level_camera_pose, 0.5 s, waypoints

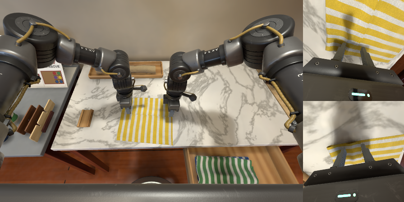R 99 612 380, 0 100 0, 0 0 -100, 46. L -117 613 396, 0 100 0, 0 0 -100, 45. Base. Head 0 54. Camera 1467, 0 81 58, 100 0 0
R525653345500600500500500400046 L471653349500600500500500400045 B500500500 E500500

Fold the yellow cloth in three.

R524649338500600500501500400046 L466650345500600500500500400045 E501500
